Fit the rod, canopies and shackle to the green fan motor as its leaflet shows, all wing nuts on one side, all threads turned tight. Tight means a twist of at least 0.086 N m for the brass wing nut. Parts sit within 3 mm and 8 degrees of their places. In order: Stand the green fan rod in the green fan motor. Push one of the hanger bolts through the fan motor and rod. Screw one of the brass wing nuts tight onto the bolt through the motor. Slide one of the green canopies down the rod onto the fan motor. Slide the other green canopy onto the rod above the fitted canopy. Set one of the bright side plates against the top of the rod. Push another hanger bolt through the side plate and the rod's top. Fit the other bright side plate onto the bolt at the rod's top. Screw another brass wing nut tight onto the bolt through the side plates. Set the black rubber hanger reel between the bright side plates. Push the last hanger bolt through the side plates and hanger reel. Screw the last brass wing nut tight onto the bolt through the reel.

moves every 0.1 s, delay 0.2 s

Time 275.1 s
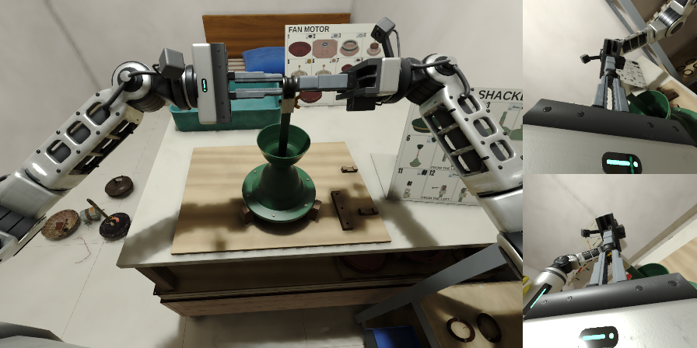C549 R514541332400500494495562579010e593568273 L508541332600500506502594465009e405572285 E508549

R500500500500500500500
hold
R501500500501500500518 L500500500495500500500
R503500500507500500500 L500500500475500499500
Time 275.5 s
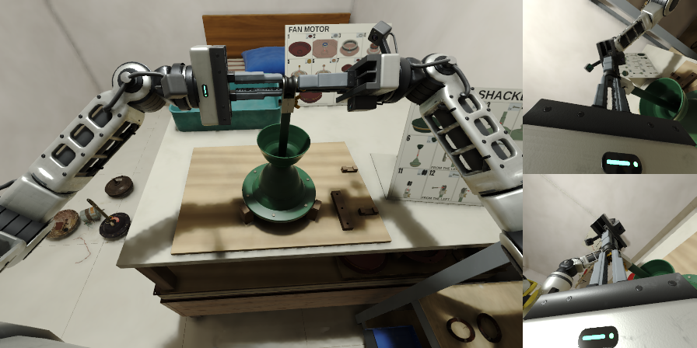C549 R514541332400500494496564577010e593567273 L508541332600500506501597475009e406573284 E508549

R505500501514500501500 L500500500453500497500
R504501500517500501500 L500501500442500496500
R501500500517500501500 L500501500441500497500e488482503
R500500500517500501500 L500500500440500497500
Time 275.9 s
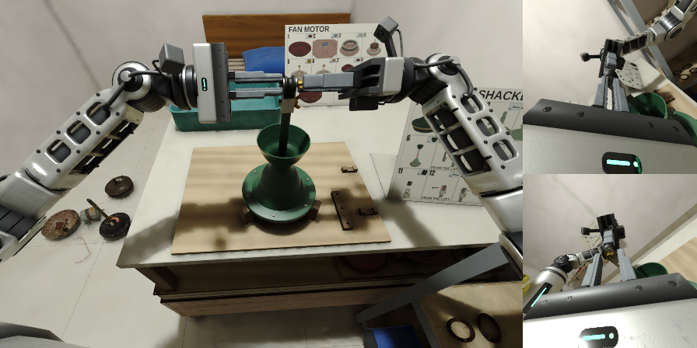C549 R516541332400500494495553584028e593568272 L508541332600500506504575434009e404570285 E508549

R500501500516500501500 L500500500440500497500
R500501500516500501500 L500500500440499497500
R500499500517500502500 L500500500440499497500
R500500500517500501500 L500500500440500496500
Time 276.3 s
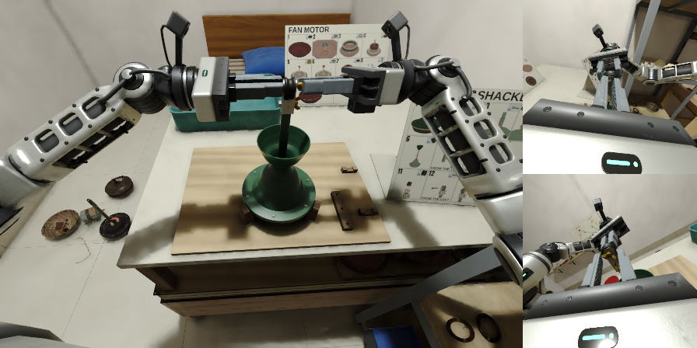C549 R516541332400500494495531595028e592569272 L508541332600500505505496400009e399564286 E508549

R500500500517500501500 L500501500441500496500
R500500500517500501500 L500500500441500497500
R500500500517500501500 L500500500440500497500
R500500500516500501500 L500500500440500497500
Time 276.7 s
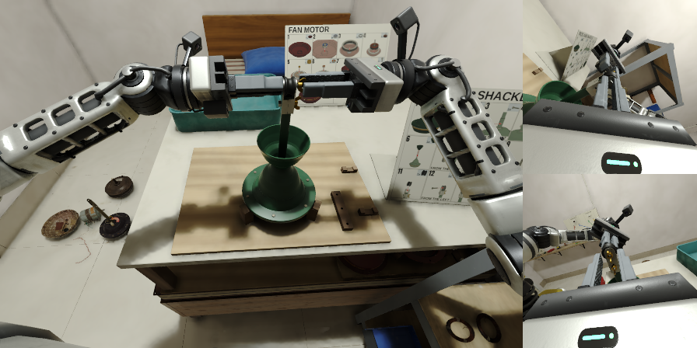C549 R516541332400500494494505600028e590570272 L508541332600500506503420440009e396557287 E508549

R500500500516500501500 L500500500440500497500
R500500500517500501500 L500500500440500497500e494479503
R500500500517500501500 L500501500441500497500
R500500500517500501500 L500500500441500497500
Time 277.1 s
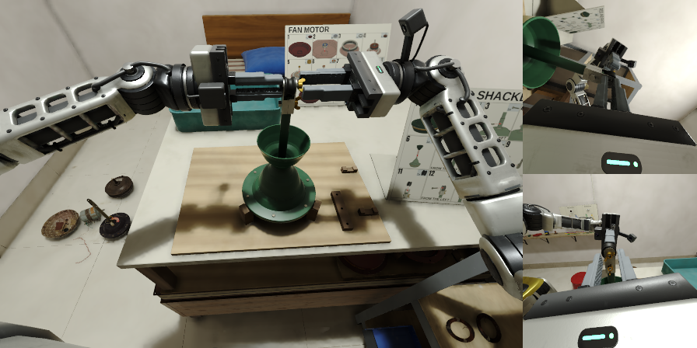C549 R516541332400500494495477597028e588572272 L508541332600500505498406535009e393547289 E508549

R500500500517500501500 L500500500440500497500
R500500500517500501500 L500500500440499497500
R499500500516500501500 L500500500441499496500
R497500500516500501500 L500500500441500496500
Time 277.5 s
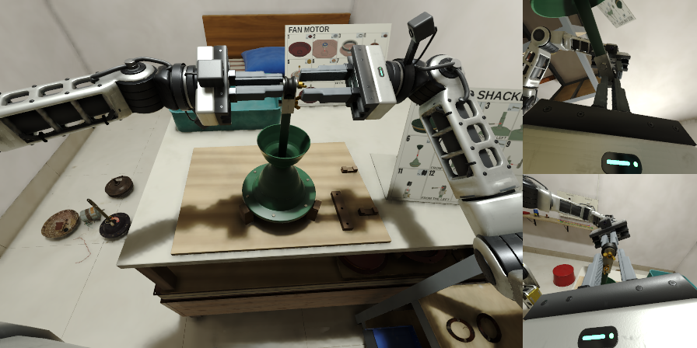C549 R516541332400500494495456590028e587573272 L508541332600501506495458591009e392541290 E508549

R495500500516500501500 L500500500445500497500
R496500500510500501500 L500500500465500498500
L500500500487500499500
R500500500
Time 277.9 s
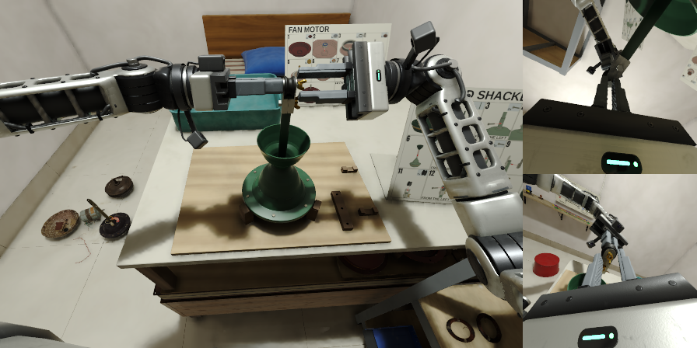C549 R514541332400500494496436577028e585574273 L508541332600501506494537593009e392535291 E508549

hold
R500500500500500500472
hold
hold
hold
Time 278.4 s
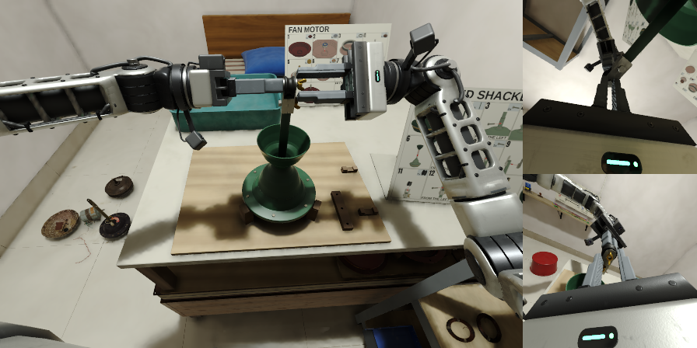C549 R514541332400500495496436576014e585574273 L508541332600500506494542591009e392534291 E508549

R500500500499500500500 L500500499504500500500
R500500500493500499500 L500500499525500502500
R500500500486500499500 L500500500547501503500
R500500500483500499500 L500500500557501503500
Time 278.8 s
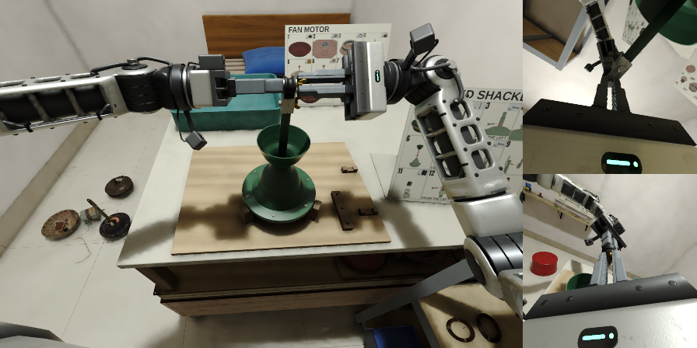C549 R514541332400500494496436577010e585574273 L508541332600500506494540592009e392535291 E508549

R500500500483500499500 L500500500559500503500
R500500500483500499500 L500500499560500504500
R500500500483500499500 L500500499560500504500
R500500500483500499500 L500500500560501504500
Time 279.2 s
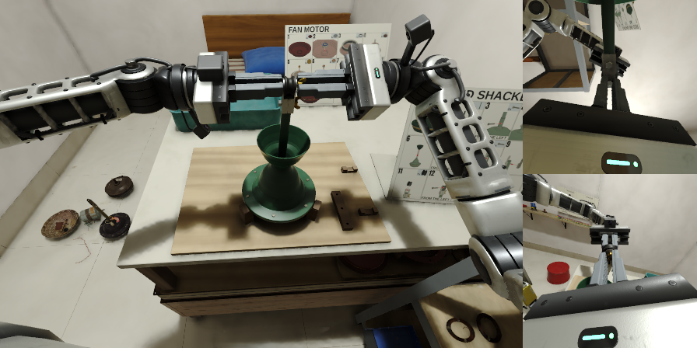C549 R514541332400500494495458590010e587573273 L508541332600500506495454589009e392542290 E508549

R500500500483500499500 L500500500559501503500
R500500501484500499500 L500500500559501503500
R500500500484500499500 L500500500560500503500
R500500500483500499500 L500500500560500503500
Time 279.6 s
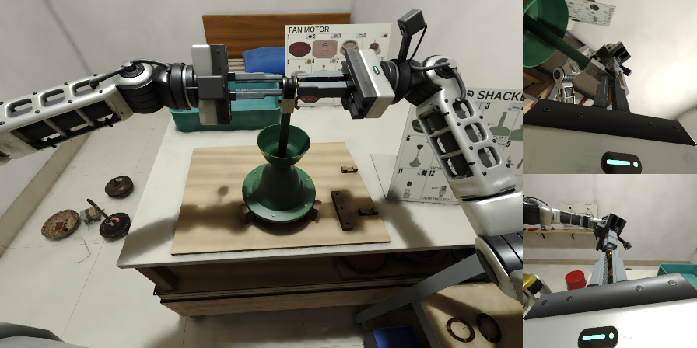C549 R514541332400500494495479598010e588572272 L508541332600501506499405531009e393547289 E508549

R500500500483500499500 L500500500559500503500
R500500501483500499500 L500501500559500504500
R500500500483500499500 L500500500560500504500e506514498
R501500500483500499500 L500500500560501504500
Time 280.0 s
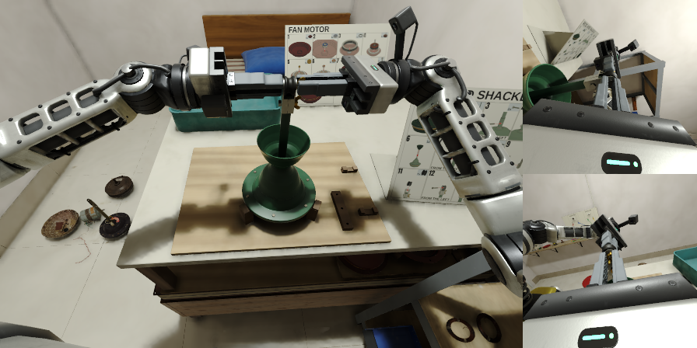C549 R514541332400500494494507600010e590570273 L508541332600500506504422437009e396557287 E508549

R501500500483500499500 L500500500559501503500
R500500500483500499500 L500501500559501503500
R500500500484500499500 L500501500560500503500
R500500500484500499500 L500501500560500504500
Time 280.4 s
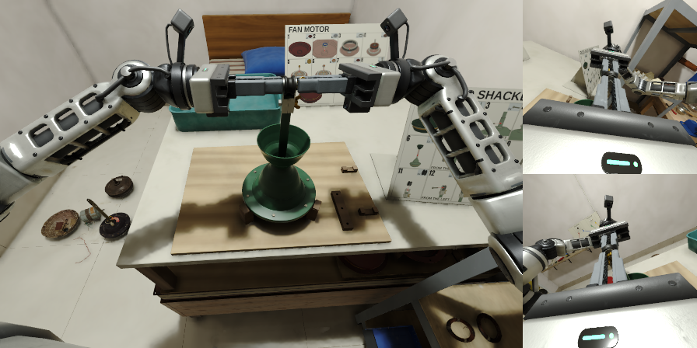C549 R514541332400500494495529595010e591569272 L508541332600501506506489401009e398562287 E508549

R500500500483500499500 L500500500560500504500
R500500500483500499500 L500501500560501504500
R500500500484500499500 L500501500556501503500e509511498
R501500500490500499500 L500501500535500502500
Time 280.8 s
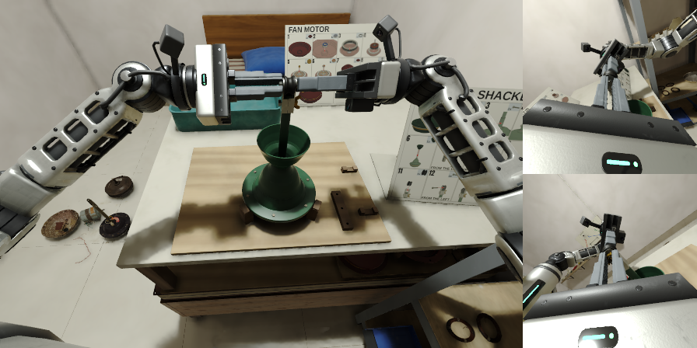C549 R514541332400500495495552585010e593568272 L508541332600501506504570429009e403569285 E508549

hold
L500500500502500501500
hold
hold
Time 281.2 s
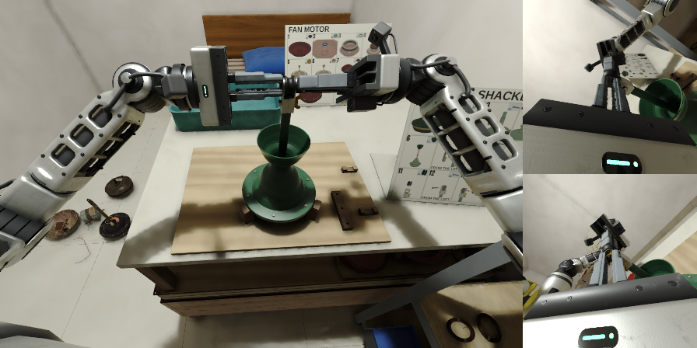C549 R514541332400500495496564576010e594567272 L508541332600500506501597475009e406572284 E508549

R503500501507500501518 L500501500475500498500
R505500501514500501500 L500500500450500497500
R505500501517500501500 L499501500440500497500
R501500500517500501500 L500501500440500497500
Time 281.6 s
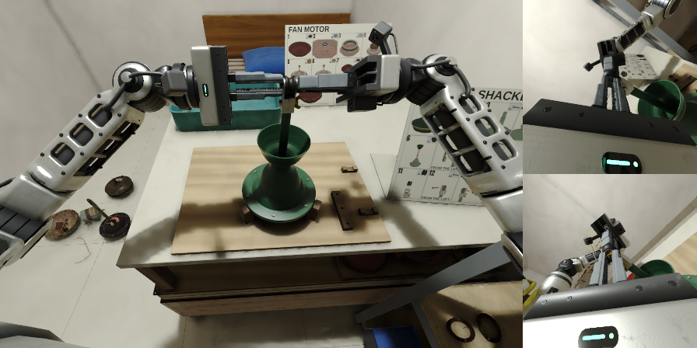C549 R515541332400500495496559581027e593568272 L508541332600500506503588453009e404570285 E508549

R500500499517500501500 L500500500440500496500
R500501499517500501500 L500501500440500497500
R500501500517500501500 L500500500440500497500
R500500500517500501500 L500501500440499497500
